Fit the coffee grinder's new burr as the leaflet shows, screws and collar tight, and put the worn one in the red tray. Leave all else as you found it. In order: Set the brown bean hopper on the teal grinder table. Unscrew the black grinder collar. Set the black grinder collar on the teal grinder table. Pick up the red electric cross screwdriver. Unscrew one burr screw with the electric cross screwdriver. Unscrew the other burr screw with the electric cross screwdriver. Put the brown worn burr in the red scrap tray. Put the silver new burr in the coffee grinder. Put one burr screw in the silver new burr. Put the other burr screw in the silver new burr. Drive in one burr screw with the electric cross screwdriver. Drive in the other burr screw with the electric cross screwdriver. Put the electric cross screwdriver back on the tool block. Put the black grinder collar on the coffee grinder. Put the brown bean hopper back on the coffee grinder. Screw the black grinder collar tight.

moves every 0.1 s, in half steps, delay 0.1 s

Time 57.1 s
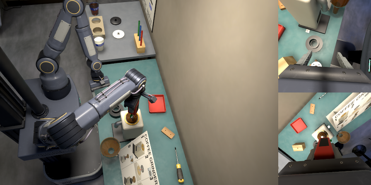C559 R504728368501600500460501408042e451657311 L460785412517590459407500462084e434661465

hold
R496514500
R496514500
hold
R496514499
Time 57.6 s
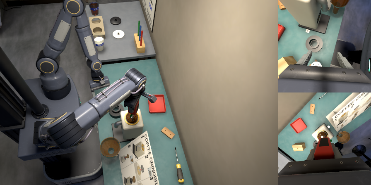C559 R504728368501600500460500408042e451657311 L460785412517590459407500462084e434661465

hold
R498514499
hold
hold
R496514499
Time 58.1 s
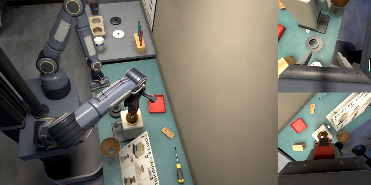C559 R504727368501600500460500408042e451657311 L460785412517590459407500462084e433661465

hold
hold
hold
hold
R496514499
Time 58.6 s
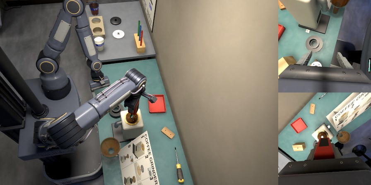C559 R504728368501600501460501408042e451657311 L460785412517590459407500462084e433661465

hold
hold
hold
hold
hold
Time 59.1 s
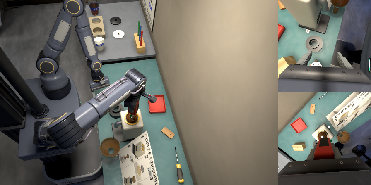C559 R504728368501600501460501408042e451657311 L460785412517590459407500462084e433661465

R496500499
R497486503
R493480523
R489480543499500502500
R489488549
